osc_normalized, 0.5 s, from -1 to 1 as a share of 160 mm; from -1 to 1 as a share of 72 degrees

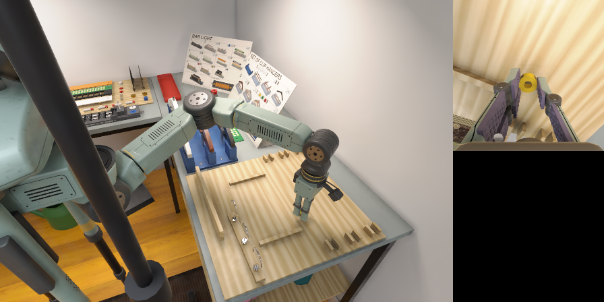R 759 -151 49, 0 0 -100, 92 39 0, 23. Base. Camera 376 -520 681, 27 73 -63, 93 -37 -3

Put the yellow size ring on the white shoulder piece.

[-0.276, 0.607, 0.293, 0.029, 0.000, -0.051, 0.98, 0.000, 0.000, 0.000]
